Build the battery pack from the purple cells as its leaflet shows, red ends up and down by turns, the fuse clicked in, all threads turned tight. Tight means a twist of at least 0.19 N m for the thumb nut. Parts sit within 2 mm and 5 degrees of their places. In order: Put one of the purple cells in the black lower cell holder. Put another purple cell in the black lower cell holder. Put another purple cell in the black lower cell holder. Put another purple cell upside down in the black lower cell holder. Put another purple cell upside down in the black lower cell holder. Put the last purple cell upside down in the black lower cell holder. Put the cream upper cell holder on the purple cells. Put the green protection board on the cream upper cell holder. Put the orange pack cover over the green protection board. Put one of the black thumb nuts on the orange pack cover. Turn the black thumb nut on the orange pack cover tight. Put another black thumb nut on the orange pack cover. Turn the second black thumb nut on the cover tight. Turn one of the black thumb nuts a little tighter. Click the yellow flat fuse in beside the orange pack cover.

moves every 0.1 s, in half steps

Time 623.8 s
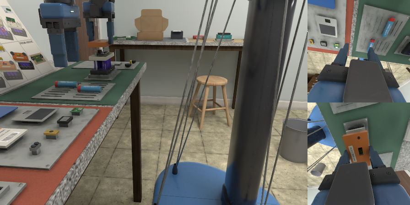C520 R454521457500600499400500510058e526464493 L448526391500600500509500600058e528466395

R500502500500498500500
R500504500
R500508500
R500510500
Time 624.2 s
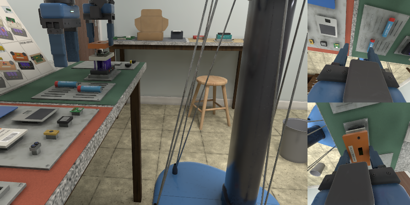C520 R454523457500600499400500509058e526464493 L448526391500600500509500600058e528466395

R500510500
R500510500
R500510500
R500510500
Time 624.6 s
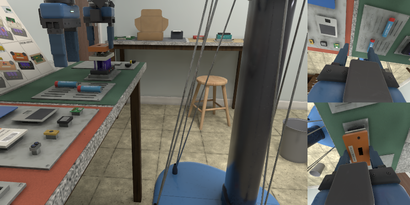C520 R454525457500600499400500509058e526464493 L448526391500600500509500600058e528466395

R500510500
R500510500
R500510500
R500510500
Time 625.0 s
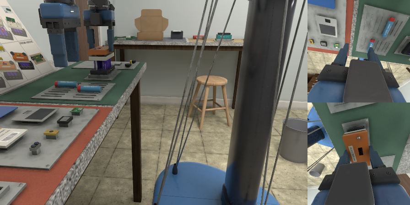C520 R454528457500600499400500509058e526464493 L448526391500600500509500600058e528466395

R500510500
R500508500500500500510
R500504500500500500507
hold
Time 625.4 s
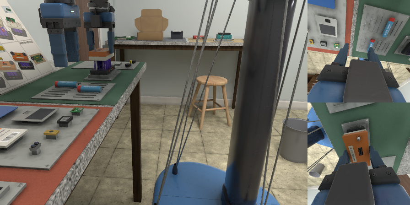C520 R454529457500600499400500509067e526464493 L448526391500600500509500600058e528466395

hold
hold
hold
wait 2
R502484500
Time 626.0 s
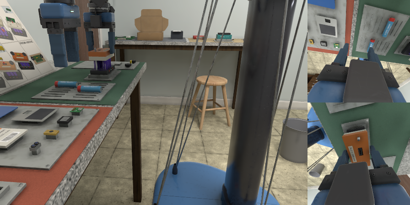C520 R454529457500600499400500509065e526464493 L448526391500600500509500600058e528466395

R502468504
R510454516
R517450534
R531468559
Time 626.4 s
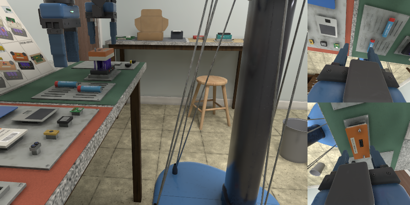C520 R456520461500600499400500509065e529465495 L448526390500600500509500600058e528466395

R540496579500500498474
R544522583
R540540579502500500473
R536554571
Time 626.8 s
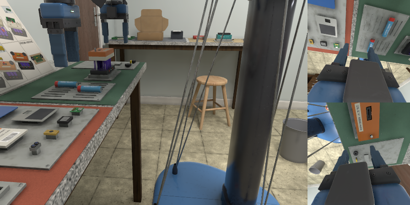C520 R465523478500600499400500509065e542466501 L448526391500600500509500600058e528466395

R533562565
R531566559
R527564549
R515550528
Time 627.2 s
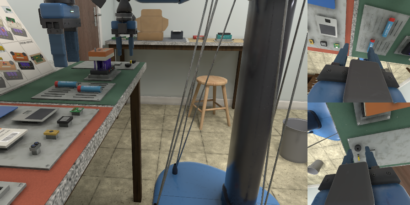C520 R472538491501600499400501509038e550467503 L448526390500600500509500600058e528466395

R506534510
R500518502
hold
hold
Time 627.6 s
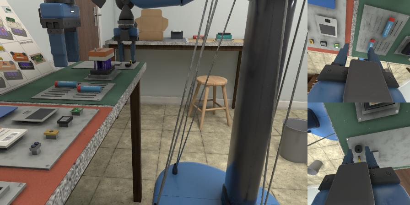C520 R473543493500600500400500509038e550467503 L448526391500600500509500600058e528466395

hold
R502508500500502500500
R504518500
R502522500
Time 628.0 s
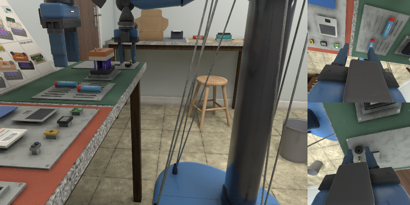C520 R473544493500600500400500510038e550467503 L448526391500600500509500600058e528466395

R500520500500500500483
R500510500
hold
hold
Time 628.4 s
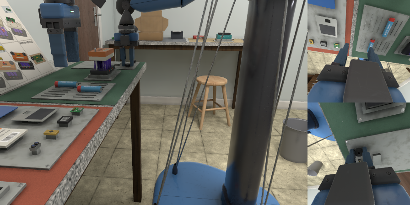C520 R473547493500600500400500510024e549467503 L448526391500600500509500600058e528466395

hold
R500490500
R500476498500494500500
R496458496500460500500
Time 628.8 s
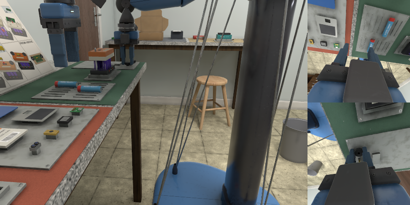C520 R473545492500600500400500508024e550467503 L448526391500600500509500600058e528466395

R492442490500424500500
R481436476500410500500
R471438463500406500500
R463440455500406500500
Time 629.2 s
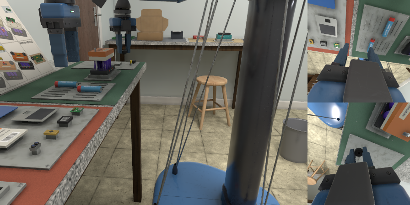C520 R470533489500600500411500455024e547467503 L448526391500600500509500600058e528466395

R461444453500408500500
R459448449500408500500
R457454447500406498500
R457472445500406498500
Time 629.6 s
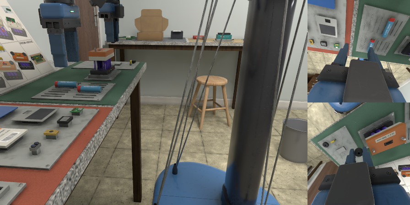C520 R461521478500600500463500407024e536466500 L448526391500600500509500600058e528466395

R459492447498414500500
R473506465498448500500
R488514486500482500500
R496512496
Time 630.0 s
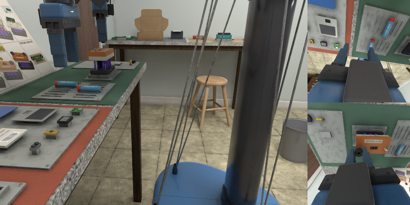C520 R453520469501600500513500401024e528465496 L448526390500600500509500600058e528466395

hold
hold
hold
hold
R500500500
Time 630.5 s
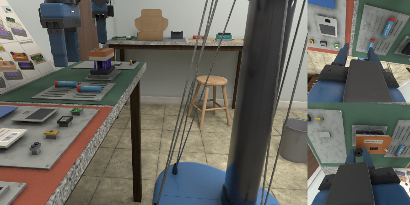C520 R453521468500600500513500401024e528464496 L448526391500600500509500600058e528466395

R502504500
R502508500
R500510500
R500510500
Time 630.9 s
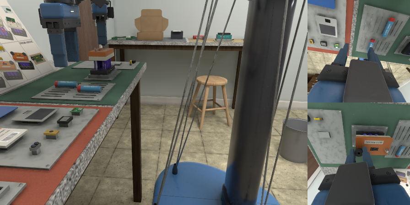C520 R453522468500600500513500401024e528464496 L448526391500600500509500600058e528466395

R500510500
R500508500500518500500
R500504500500564500500
R500504500500602502500
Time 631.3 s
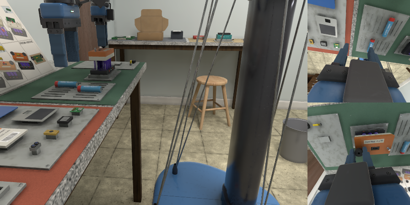C520 R453524468500600500501500400024e528464496 L448526391500600500509500600058e528466395

R500504500500616502500
R500504500500618500500
R500504500500620500500
R500504500500620500500
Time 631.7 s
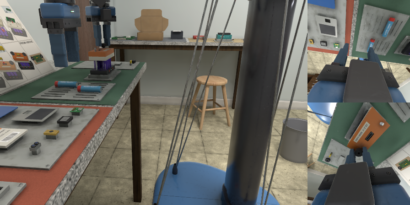C520 R453524469500600500424500435024e528465496 L448526391500600500509500600058e528466395

R500504500500618500500
R500504500500618500500
R500504500500618500500
R500504500500618500500
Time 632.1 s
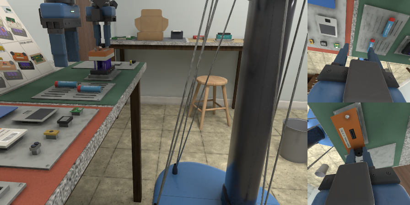C520 R453524469500600501402500519024e528465496 L448526391500600500509500600058e528466395

R500504500500618500500
R500504500502620500500
R500504500502620500500
R498502500500618502500
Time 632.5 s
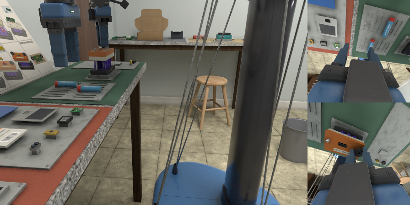C520 R454524469501600501464499593024e528464496 L448526391500600500509500600058e528466395

R498502500500618502500
R500502500500618500500
R500502500500620500500
R500502500500620500500
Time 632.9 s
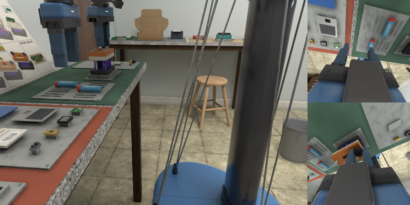C520 R453524468501600501540499591024e528464496 L448526391500600500509500600058e528466395

R500502500500618500500
R500502500500618500500
R500502500500618500500
R500502500502618500500
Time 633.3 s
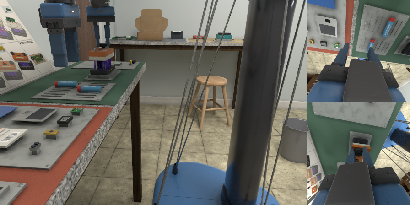C520 R453524468501600500599499514024e528464496 L448526391500600500509500600058e528466395

R500502500502618500500
R500502500500618502510
R500502500500620502506
R500502500500582500500
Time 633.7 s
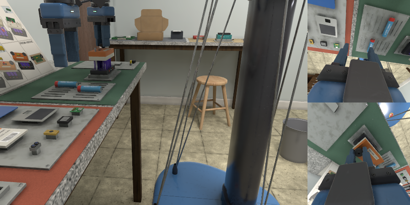C520 R453524468500600500573500431024e528465496 L448526391500600500509500600058e528466395

R500502500500490500500
R500500500500414500500
R500500500500386500500
R500500500500382500500
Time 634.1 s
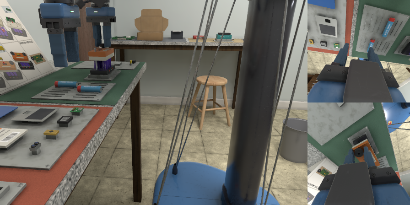C520 R453525468500600500595500467030e528465496 L448526391500600500509500600058e528466395

R502498500500382500500
R502498500500382500500
R500500502500384498500
R500500500500384498500
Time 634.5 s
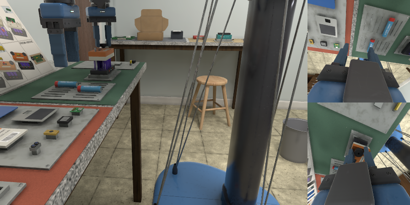C520 R453524469501600500584499554030e528464496 L448526391500600500509500600058e528466395

R500500500500384500500
R500500500500382500500
R500498500500382500500
R500498500500384500500
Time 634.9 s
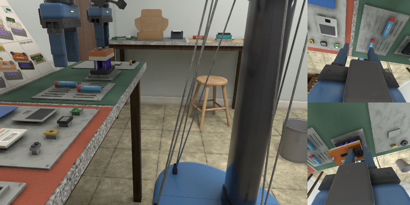C520 R453524468500600501522499598030e528465496 L448526391500600500509500600058e528466395

R500500500500382498500
R500500500500382498500
R500500500500382500500
R500500500500384500500
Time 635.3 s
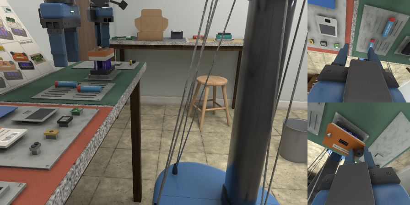C520 R453524468500600501429499570030e528465496 L448526391500600500509500600058e528466395

R500498500500384500500
R500498500500382500500
R502500500500382500500
R500500500500384500500
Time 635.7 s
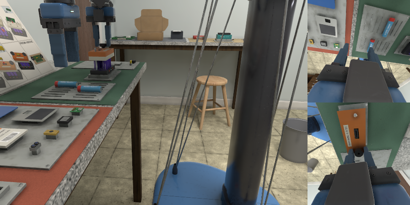C520 R453524468500600501401500488030e528465496 L448526391500600500509500600058e528466395

R500498500500384500500
R500498500500382500500
R500500500500382498500
R500500500500384498491
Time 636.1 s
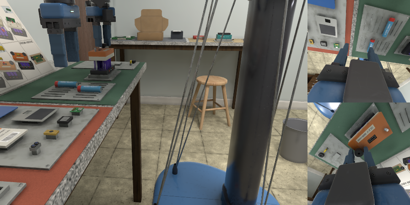C520 R453524468500600500438500421030e528465496 L448526391500600500509500600058e528466395

R500500500500384500500
R500500500500402500500
R502498500500446500500
hold
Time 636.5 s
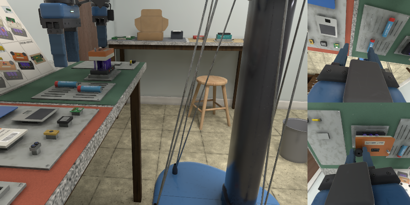C520 R453524468500600500512500401024e528465496 L448526391500600500509500600058e528466395

R500500500500498500496
hold
hold
hold
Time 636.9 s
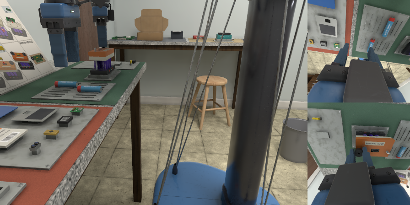C520 R453524468500600500513500401024e528465496 L448526391500600500509500600058e528466395

R500500500500550500500
R500500500500600500500
R500500500500616502500
R500500500500618502500
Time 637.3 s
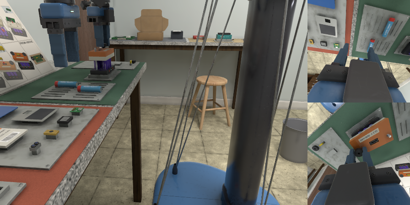C520 R453524469500600500446500416024e528465496 L448526391500600500509500600058e528466395

R500500500500618500500
R500500500500618500500
R500500500500618502500
R500500500500618502500
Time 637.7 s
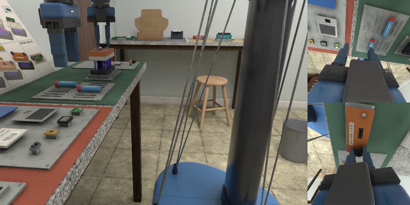C520 R453524469500600501400500491024e528465496 L448526391500600500509500600058e528466395

R500500500500616500500
R500500500500616500500
R500500500500618500500
R500500500500618500500
